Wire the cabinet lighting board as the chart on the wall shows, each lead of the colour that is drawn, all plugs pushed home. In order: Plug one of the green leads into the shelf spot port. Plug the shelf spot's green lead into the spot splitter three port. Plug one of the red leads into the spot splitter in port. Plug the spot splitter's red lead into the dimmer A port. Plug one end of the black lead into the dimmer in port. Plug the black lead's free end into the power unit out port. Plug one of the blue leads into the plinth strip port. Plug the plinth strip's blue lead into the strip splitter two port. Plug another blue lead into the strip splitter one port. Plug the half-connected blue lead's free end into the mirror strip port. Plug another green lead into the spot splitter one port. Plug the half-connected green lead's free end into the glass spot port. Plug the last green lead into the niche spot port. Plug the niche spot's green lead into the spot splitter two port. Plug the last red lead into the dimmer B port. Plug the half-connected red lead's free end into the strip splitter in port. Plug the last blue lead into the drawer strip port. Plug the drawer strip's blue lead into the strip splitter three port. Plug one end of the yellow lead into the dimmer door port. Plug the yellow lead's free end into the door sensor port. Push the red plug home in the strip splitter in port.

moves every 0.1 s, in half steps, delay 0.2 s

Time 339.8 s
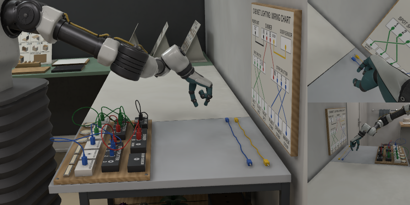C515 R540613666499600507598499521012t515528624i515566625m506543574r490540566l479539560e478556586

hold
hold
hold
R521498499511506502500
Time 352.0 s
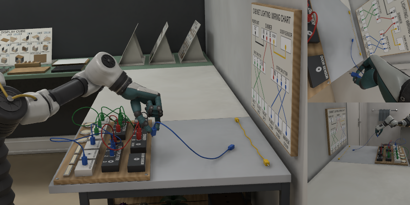C515 R494599555525590464586496551002t517534624i516558625m507544565r490542558l478541553e406567503

R486472509496490499500
R474446516489480500500
R457424528481466494500
R446418538474456486500t499506498
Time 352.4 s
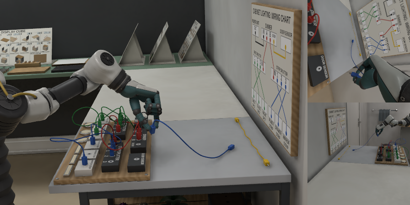C515 R492596556527589463584497554002t517534624i516558625m507544565r490542558l478541553e406566502

R436430546474448480500
R432446554477446476500t500507498i501493498
R433468556484446472500t500508497i501492497m500501499r500500499l500500499
R434486559489446470500t501510497i502490497m500501498r500501498
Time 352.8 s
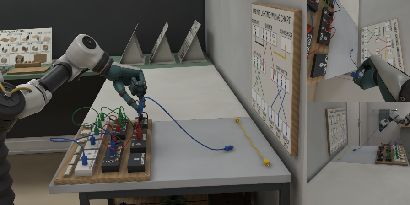C515 R483582562547579461564500577002t516534624i516558625m507544565r490542558l478541553e406564498

R433500558492448467500t501511496i502489496
R430508555497448467500t501512496i502488496l500501499
R424514548501452468500t501513496i502487495
R419522540503454473500
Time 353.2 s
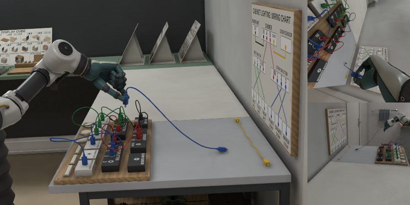C515 R471579573573565476534496594002t517535624i516558625m507545563r490543556l478541552e390573501

R410536532507456483500
R405550525507458491500m500500499
R411570517502464506500
R423588510493470515500
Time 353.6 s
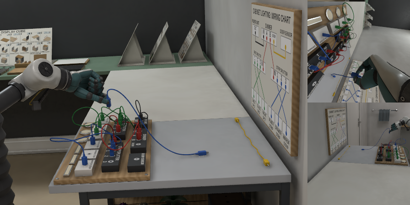C515 R456584581585552501504491600001t517535624i516558625m507545563r490543556l478542551e367576500

R442596510484476521500
R457598511481480517500
R472588512
R482578509492492503500
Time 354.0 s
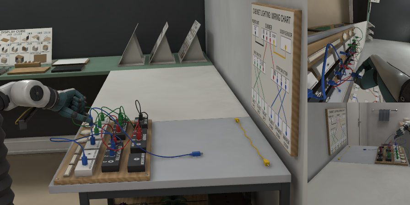C515 R442600583580559513487496599001t517535624i516558625m507545562r490543556l478542551e352573500

R491560505
R497548503t501508497i501492497
R499526503t499505499i500495499m500500501
Rr499500501l501499501
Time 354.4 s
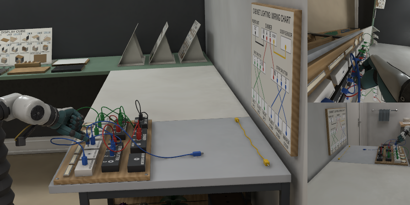C515 R439615584578561514482500598002t517535624i516558625m507545562r490543556l478542551e347575505

Rm500499502
Ri501493498r500499501
hold
hold
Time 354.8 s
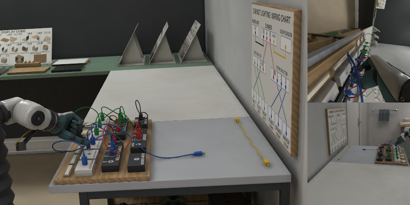C515 R439617584578561514482500598002t516534624i516558626m507544564r490543557l478541552e346575505

hold
hold
R501494497508500499500
R499488492514500497500
R499492490512500498500
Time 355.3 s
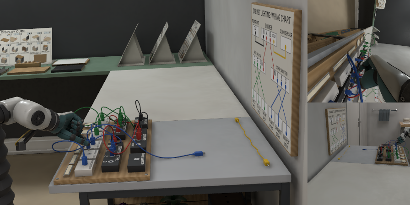C515 R439617584578561514482500598002t516534624i516558626m507544564r490542557l478541552e346575505

R498498494
R499512498502500499500
R501520502
R501520502
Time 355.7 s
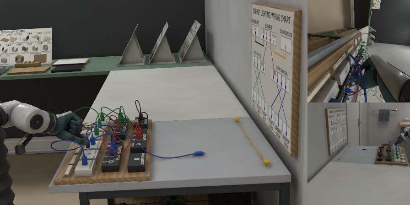C515 R439616582578559519482493598002t516534624i516558626m507544564r490542557l478541552e348573500

R501510504
R501504508
R500500513
R502498516
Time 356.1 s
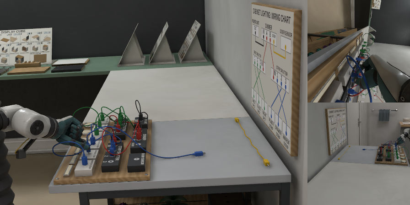C515 R439619582578559519482493598002t516534624i516558626m507544564r490542557l478541552e348573501

R501498515
R501498508
R501498502
R500496500
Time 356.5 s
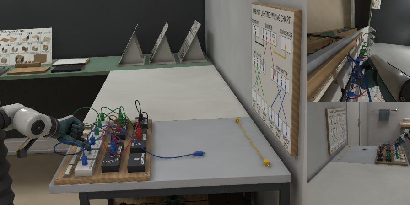C515 R439620584578559519482493598002t515534624i516558626m507544564r490542557l478541552e347575503

hold
hold
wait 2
R499498503498500501500
R498498501497500499500
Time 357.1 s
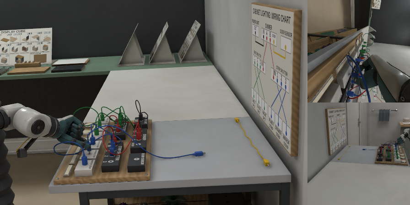C515 R439619584578559519482493598002t515534624i516558626m507544564r490542557l478541552e347574503

R498500501497500499500
R499502503
R501506502
R501506502
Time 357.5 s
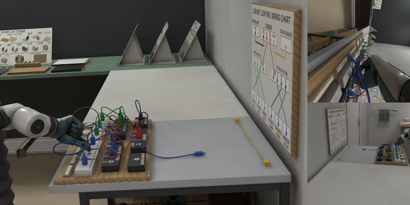C515 R439620584579559518482495598002t515534624i516558626m507544564r490542557l478541552e347574503

R500506500
R500506500t501508498i501491497
R501506502t501510498i501490497
Rt502511497i502489496m500501499r500501499l500501499
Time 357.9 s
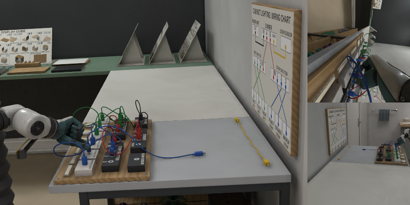C515 R439620584579559518482494598002t514534624i516558626m507544564r490542557l478541552e347575504

Rt502512496i502487495
Rt503514496i503485495m500501499
Rt503514495i503484494
hold
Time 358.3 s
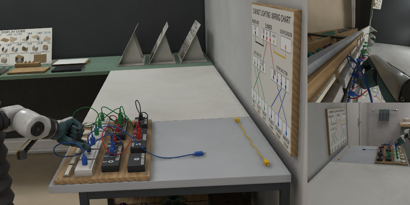C515 R439621584579559518482494598001t514535624i516558625m507545564r490543557l478542551e347575504

Ri502484494m500500499r500500499
hold
hold
R502506499t503522491i504477490m500500501
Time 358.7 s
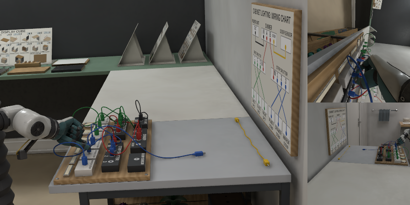C515 R439621584579559518482494598001t514535624i516558626m507545563r490543556l478542551e347575504

R503510497t505529487i506470485
R503514497t505529487
R501516496i505469484
R502518495m500500499
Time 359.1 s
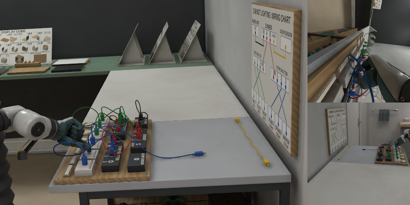C515 R440621584579558518482494598000t514537623i516558626m507545563r490543556l478542551e348575503

R502520495
R501522497
R501522497
R503522497
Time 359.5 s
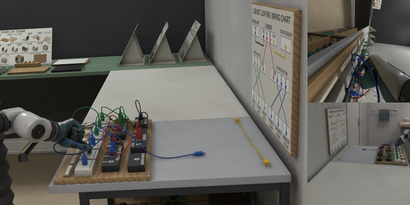C515 R440622583579558519481494598000t512537623i516558626m507545563r490543556l478542551e348574503

hold
R502518493
hold
R500516494
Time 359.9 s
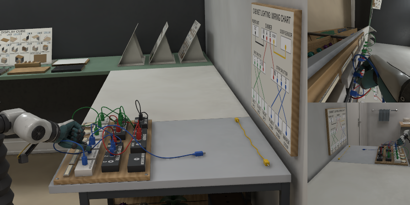C515 R440623583579558519481493598000t510538623i516559626m507545563r490543556l478542551e349575503

R499516496
hold
hold
hold
hold
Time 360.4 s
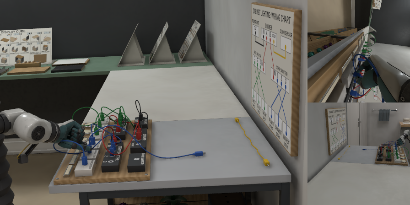C515 R440623583579558519481493598000t511538623i516559626m507545563r490543556l478542551e348574503

R499514496
hold
R497514497
R497516497
hold
R499518498
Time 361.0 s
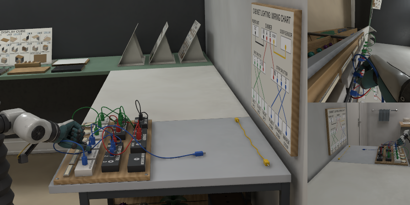C515 R440623583579558519481493598000t511538623i516559626m507545563r490543556l478542551e348574503

hold
R501518497
hold
R501512496
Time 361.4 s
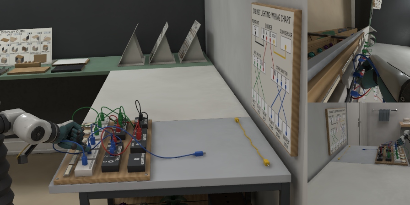C515 R440624583579558519481494598000t511538623i516559626m507545563r490543556l478542551e348575503

hold
hold
R499512498
hold
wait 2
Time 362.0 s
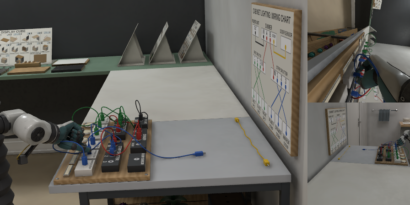C515 R439624583579558519481494598000t511538623i516559626m507545563r490543556l478542551e348574503

R500504500t507524489i506471486m500500501r499500501
R501498502t506511496i503484494m500498503r500498503l500500502
R501498502t504496501i500500499m499499506r500499505l501497505
Rt503490501i499506499m499499506r500498505l501497507
R499500503t503490501i499506499
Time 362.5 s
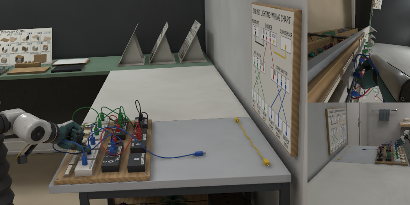C515 R439623583579559518482494598000t512538623i516559626m507545564r490542557l478542552e348575503

Ri499506500m500500502r500500502l500500504
R499496503t501498500i500503500m500500502r500500502
R497492503i500500501m500500502r500500502
R480472498i500499500m500500502r500500502
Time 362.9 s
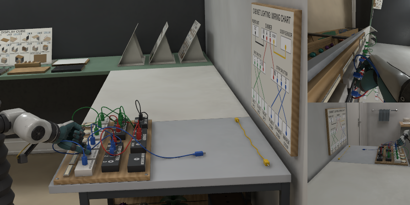C515 R439624583579559518482495598012t515528624i515566625m506544570r490541562l479539559e347575504

R466446495m500500502r500500502
R473408495m500500502
R496380499501498497500m500500502
R523366505508496487500
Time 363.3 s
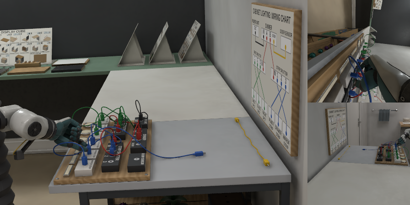C515 R436619582579559518482495598012t515528624i515566625m506544572r490541565l478539560e344573502

R546368509513496476500
R568386518508500468500
R590402527497506463500
R614428534486510471500
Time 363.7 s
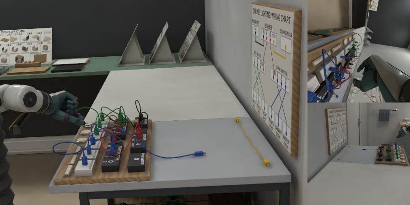C515 R439596582582553522479492598012t515528624i515566625m506543574r490541566l478539560e350568493

R628450531474510488500
R626468525470504506500
R617480518469500520500
R601488511475496526500
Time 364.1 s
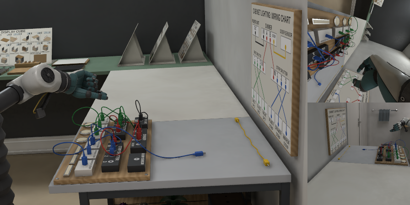C515 R459580587591539515483502598012t515528624i515566625m506543574r490541566l478539560e372573496

R591492506482492526500
R588498503494490524500
R594506503505492521500
R606522500515498518500
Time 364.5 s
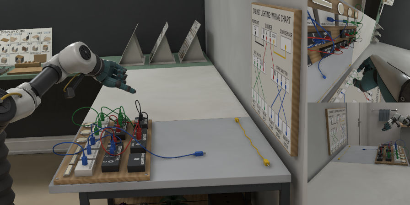C515 R479579589584553510479515597012t515528624i515566625m506543574r490541566l478539560e403564497

R614544500520504514500
R607572502517510511500
R589600506510514509500
R563622510503516508500
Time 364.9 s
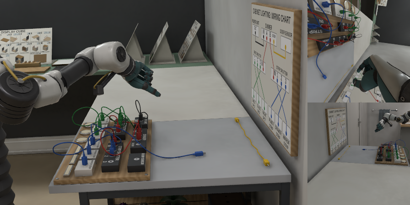C515 R499583588576563515475506597012t515528624i515566625m506543574r490541566l478539560e416559501

R541628509500514506500
R525620506501510502500
R518602504500508500500
R509582501
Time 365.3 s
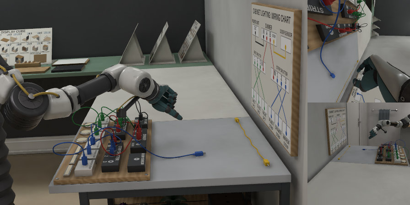C515 R513604589573567511484501599012t515528624i515566625m506543574r490541566l478539560e415570519

R503562501
R498534501
R496512501500500500500
hold
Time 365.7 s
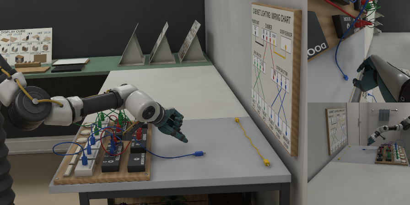C515 R517621589574567509488500599012t515528624i515566625m506543574r490541566l478539560e414573529

hold
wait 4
R497496499
hold
R497494499
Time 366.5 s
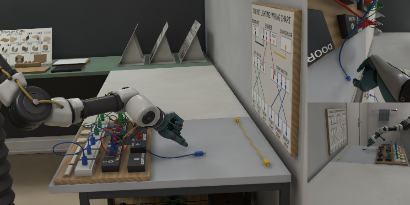C515 R516623590574567509488500599012t515528624i515566625m506543574r490541566l478539560e414573530

hold
hold
hold
R518510502500498500500
R537522504
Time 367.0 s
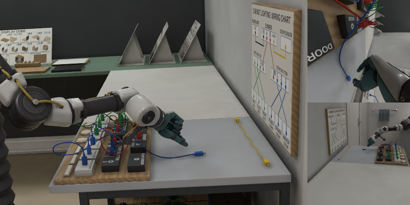C515 R516623589574567509488500599012t515528624i515566625m506543574r490541566l478539560e414573529

R549532506500496500500
R543536506
R529536504
R516530503
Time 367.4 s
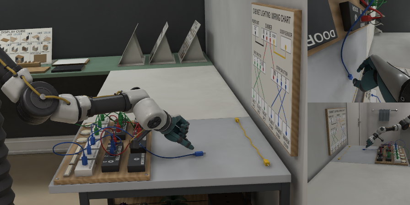C515 R522627590573567510486500599012t515528624i515566625m506543574r490541566l478539560e420570536

R504516501499500498500
Rt499503500i500496500
hold
Rt500503500i500496500
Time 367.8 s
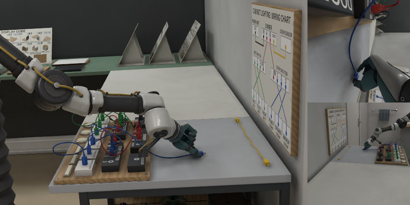C515 R527634590574567511486500599012t515528624i515566625m506543574r490541566l478539560e426565544

Rt500503500i500495500
Rt500503500
Rt500503501i501494500
Rt500503501i501494500
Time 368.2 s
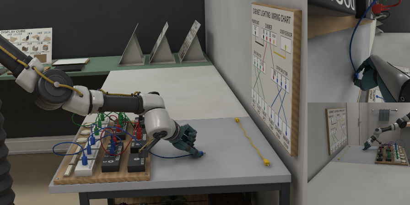C515 R527634590574567511486500599006t515531624i515562626m506543574r490541566l478539560e427565544

R496498499t500504500i501493500
R496498499500500500500i501495498
Rt501509497i502490496m500500498r500500499l501500498
Rt502514495i503485494m500500497r500500497
